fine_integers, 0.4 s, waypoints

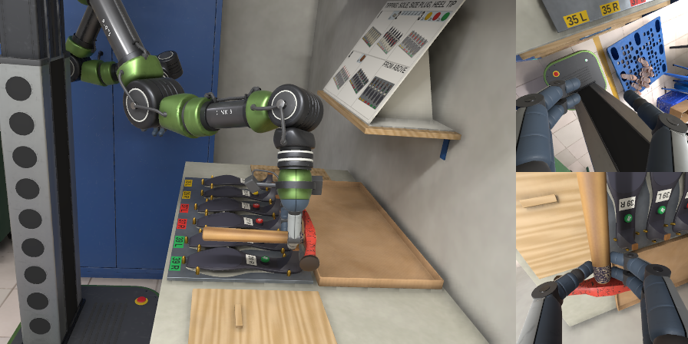R 532 -599 941, 11 27 -96, 8 96 28, 18, tips 0 -18 144, 12 17 146, -12 17 146. L 197 26 962, -3 -42 -91, -43 -81 39, 58, tips 0 39 146, 12 -37 147, -12 -37 147. Base. Camera 369 -1323 1321, 12 94 -33, 99 -9 9
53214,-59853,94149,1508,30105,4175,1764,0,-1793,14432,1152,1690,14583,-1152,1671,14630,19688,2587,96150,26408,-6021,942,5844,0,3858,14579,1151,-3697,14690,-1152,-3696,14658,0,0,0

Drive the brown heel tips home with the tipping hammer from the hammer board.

53115,-65437,88130,19,31527,409,292,0,599,13326,1152,-271,13780,-1151,-529,13661,19684,2609,96149,26393,-6017,943,5826,0,3851,14584,1151,-3754,14692,-1151,-3654,14653,-1,7,1
